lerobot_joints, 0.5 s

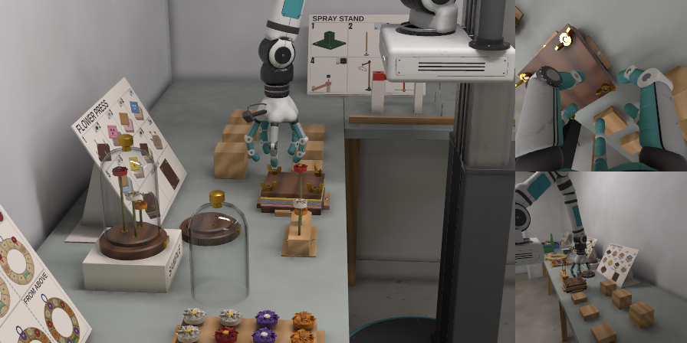R joints -25 38 127 -1 15 119, 419 170 105, 0 0 -100, -5 -100 0, 84, tips 0 -51 146, 48 -15 147, 29 40 146, -31 39 146, -47 -15 146. Torso joints 864. Base. Camera 293 1940 730, 9 -93 -35, -100 -9 -1
{"j1.pos": -25.4, "j2.pos": 37.8, "j3.pos": 126.5, "j4.pos": -0.7, "j5.pos": 15.4, "j6.pos": 118.9, "grip.pos": 53, "thumb_x.pos": 0.0, "thumb_y.pos": -50.8, "thumb_z.pos": 146.3, "index_x.pos": 47.9, "index_y.pos": -14.7, "index_z.pos": 146.6, "middle_x.pos": 29.2, "middle_y.pos": 40.0, "middle_z.pos": 146.4, "ring_x.pos": -30.5, "ring_y.pos": 38.8, "ring_z.pos": 146.1, "little_x.pos": -47.4, "little_y.pos": -15.4, "little_z.pos": 146.4, "t1.pos": 864.1, "forward.pos": 0.0, "left.pos": 0.0, "turn_left.pos": 0.0}

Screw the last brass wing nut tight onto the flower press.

{"j1.pos": -28.5, "j2.pos": 19.2, "j3.pos": 136.9, "j4.pos": -0.1, "j5.pos": 23.7, "j6.pos": 116.8, "grip.pos": 59, "thumb_x.pos": 0.0, "thumb_y.pos": -53.9, "thumb_z.pos": 146.3, "index_x.pos": 52.4, "index_y.pos": -16.9, "index_z.pos": 146.1, "middle_x.pos": 31.7, "middle_y.pos": 43.3, "middle_z.pos": 146.3, "ring_x.pos": -32.6, "ring_y.pos": 44.8, "ring_z.pos": 146.0, "little_x.pos": -52.7, "little_y.pos": -16.6, "little_z.pos": 146.4, "t1.pos": 864.0, "forward.pos": -0.1, "left.pos": 0.1, "turn_left.pos": 0.0}
